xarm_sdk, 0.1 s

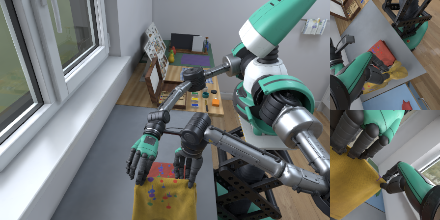R 456 400 228, 23 59 -78, -4 80 60, 2, tips 15 36 125, 21 52 126, 9 53 128, -13 47 122, -28 49 109. L 305 389 233, 2 39 -92, -3 92 39, 1, tips 14 -36 124, 21 -51 126, 5 -51 126, -13 -48 122, -28 -49 110. Base. Camera 356 834 783, 7 -83 -56, -99 -11 4
right.set_servo_cartesian([456.0, 400.1, 228.4, 142.5, 12.0, 173.9])
right.set_gripper_position(14)
right.move_thumb(15.1, 36.3, 125.0)
right.move_index(21.1, 52.4, 126.2)
right.move_middle(8.7, 53.4, 128.1)
right.move_ring(-12.7, 46.6, 121.8)
right.move_little(-27.8, 48.7, 109.3)
left.set_servo_cartesian([304.8, 389.3, 232.6, 156.8, 1.5, -178.9])
left.set_gripper_position(5)
left.move_thumb(14.0, -35.9, 124.5)
left.move_index(20.6, -51.4, 125.9)
left.move_middle(5.1, -51.5, 126.3)
left.move_ring(-12.9, -47.6, 122.1)
left.move_little(-27.8, -49.0, 109.5)
base.move(0.0, 0.0, 0.0)

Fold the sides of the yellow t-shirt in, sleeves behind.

right.set_servo_cartesian([455.8, 386.9, 227.0, 142.5, 12.0, 173.9])
right.set_gripper_position(0)
right.move_thumb(19.8, 73.2, 106.2)
right.move_index(18.9, 29.2, 114.8)
right.move_middle(4.5, 39.3, 119.6)
right.move_ring(-12.7, 47.3, 121.8)
right.move_little(-27.7, 48.7, 109.3)
left.set_servo_cartesian([305.4, 375.8, 230.3, 156.2, 1.3, -178.9])
left.set_gripper_position(0)
left.move_thumb(19.3, -72.6, 106.7)
left.move_index(19.0, -29.6, 115.9)
left.move_middle(5.0, -39.5, 119.8)
left.move_ring(-12.8, -47.4, 121.9)
left.move_little(-27.7, -49.0, 109.5)
base.move(-0.2, 0.0, 0.0)
